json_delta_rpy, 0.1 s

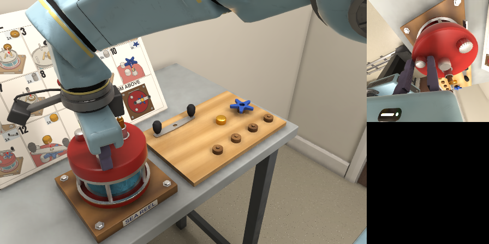R 502 379 130, 1 0 -100, 97 -23 1, 28. Camera 137 515 449, 62 -52 -59, -65 -76 -1

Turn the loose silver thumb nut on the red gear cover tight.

{"arm": {"position": {"x": -0.9, "y": 2.6, "z": 0.0}, "rotation": {"roll": 0.1, "pitch": -0.1, "yaw": 12.2}}}
